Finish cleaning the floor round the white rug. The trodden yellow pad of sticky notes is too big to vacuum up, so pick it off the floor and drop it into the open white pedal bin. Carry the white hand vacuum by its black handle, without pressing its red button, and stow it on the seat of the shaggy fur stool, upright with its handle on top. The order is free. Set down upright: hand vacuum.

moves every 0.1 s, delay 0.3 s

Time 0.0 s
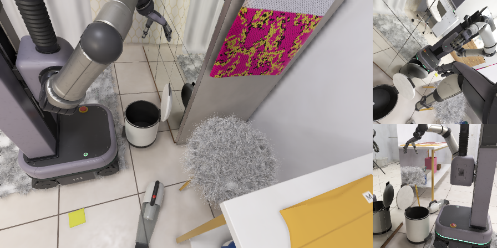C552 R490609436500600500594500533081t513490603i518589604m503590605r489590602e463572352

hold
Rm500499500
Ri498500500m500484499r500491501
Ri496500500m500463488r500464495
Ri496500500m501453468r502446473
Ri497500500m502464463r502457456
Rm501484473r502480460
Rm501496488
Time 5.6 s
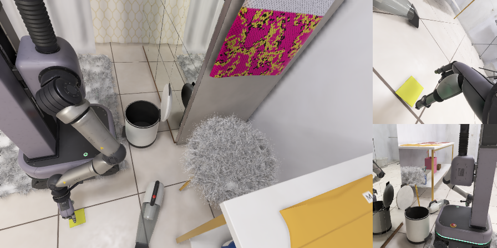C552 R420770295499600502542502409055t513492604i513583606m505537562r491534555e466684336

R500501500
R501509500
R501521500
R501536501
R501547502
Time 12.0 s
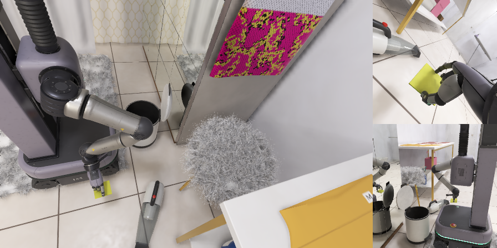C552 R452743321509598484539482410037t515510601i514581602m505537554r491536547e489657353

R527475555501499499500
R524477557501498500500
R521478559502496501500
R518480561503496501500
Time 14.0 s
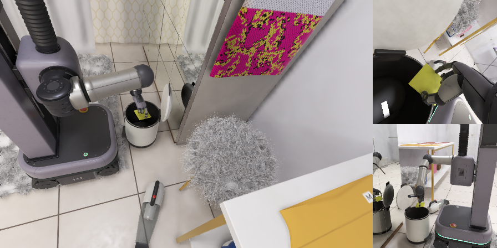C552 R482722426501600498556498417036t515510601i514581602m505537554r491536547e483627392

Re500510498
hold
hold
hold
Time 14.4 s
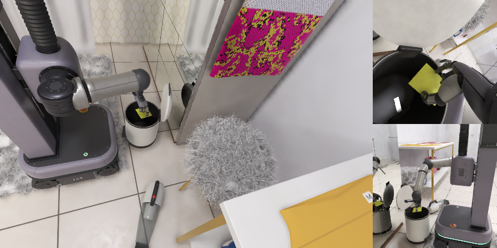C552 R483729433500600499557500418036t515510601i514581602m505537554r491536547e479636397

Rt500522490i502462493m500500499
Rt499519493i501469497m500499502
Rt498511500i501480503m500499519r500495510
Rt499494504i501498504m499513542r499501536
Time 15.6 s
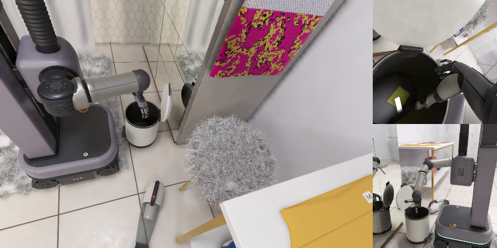C552 R483729433500600500558500418081t513492604i517588605m504589605r490583603e479637397

R500490497i500491501m500488500r500488500
R502481492501499501500t500513501i500492501m500488500
R505476477501496502500i500494500m500495500r500497499
R510478461502492502500t500503501i500499500r500497500
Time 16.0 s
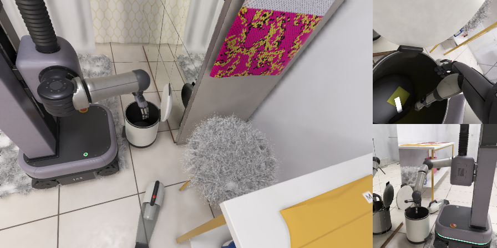C552 R483729432500600500558500418081t513492604i518585605m504587605r490587603e479637397

R513488447501489503500t500512499i500490500m500494500
R515497440501487504500t500497499i500496500m500498500r500497500
R516504436501485504500t500512500i500487500m500492500
R516507435500484503500t500495499i500503500m500501500
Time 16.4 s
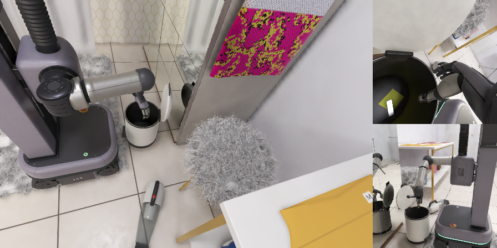C552 R485722424498600502562502422063t513503606i518578605m504579605r490578602e484629390

R516506435499482502500i500504500m500501500
R517504436498481502500
R518502437498481501500
R519502437498482500500
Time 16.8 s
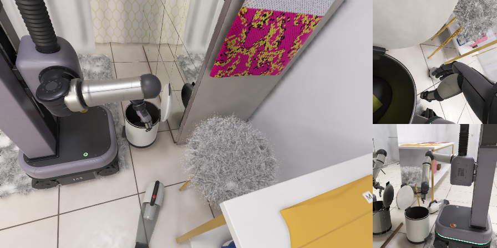C552 R490723402494600502575506434052t513508605i518571606m504574605r490576602e491621374

R520504438498484499500e500490454
R521507438498487499500
R522510438499490499500
R523511438499492499500
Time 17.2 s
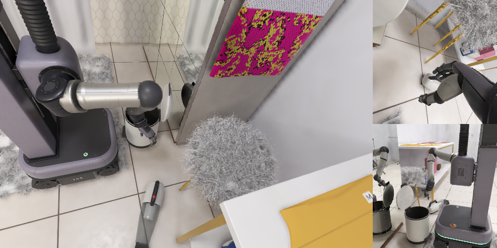C552 R496724379493600499588505453060t513503605i518575605m504575605r490576602e492615359

R523510439500492498500
R523509438500492498500
R522507438501491497500
R521506438502489497500e481503448
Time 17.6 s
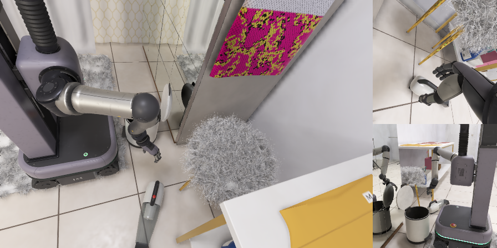C552 R504728358494600497593504464060t513503605i518575605m504575605r490576602e491614343

R519508441503488497500e477508446
R516512447502488498500e477513451
R511516461501491498500e483518465
R506517477
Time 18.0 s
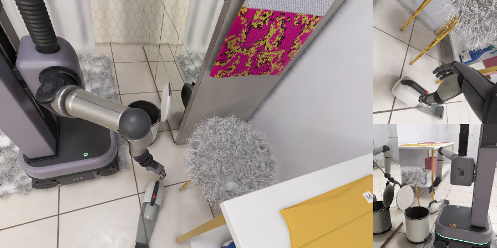C552 R511731336498600498597502476060t513503605i518575605m504576605r490576602e486614327

R502513490500498499500
hold
R500501499
hold
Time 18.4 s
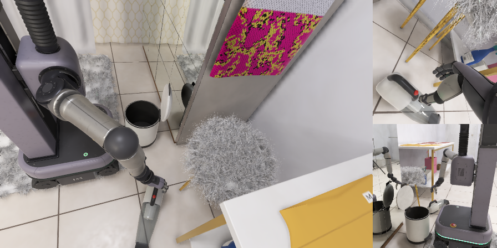C552 R515736324500600500599500485060t513503605i518575605m504576605r490576602e480619314

hold
hold
hold
R500499501
R500499502
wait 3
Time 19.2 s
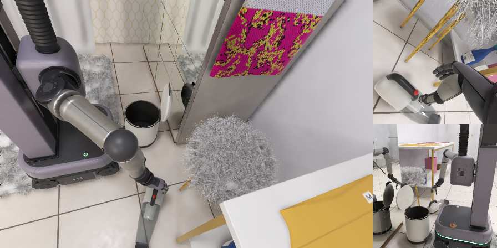C552 R515737323500600500599500485060t513503605i518575605m504576605r490576602e480621313

R500507500t500504500i500496500m500496500r500496500
R501518501t500505500i500495500m500495500r500495500
R502532501t500505500i500495500m500495500r500495500
R503543502t500505500i500495500m500495500r500495500
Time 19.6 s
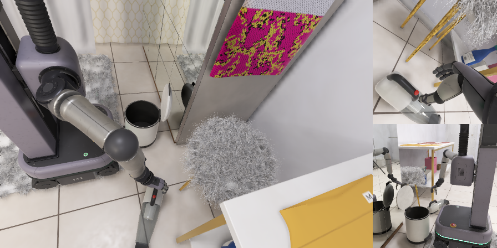C552 R515737323500600500599500486060t513503605i518575605m504575605r490576602e480621313

R502551502t499500500i500499500m499500500
R502554502t500510500i500495500m500497500
R500550501t500502500i500499500m500499500
R500543501t500508499i500495499m500497499
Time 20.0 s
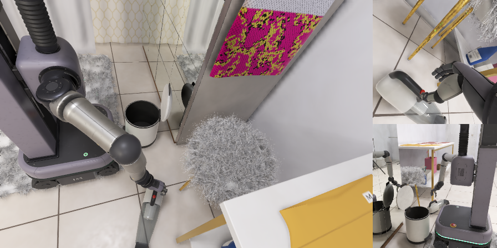C552 R516749324500600500599500486048t513509605i518569605m504569605r490570602e482630315

R499533500t500498500i500501500m500499500
R499524500
R499513500
hold
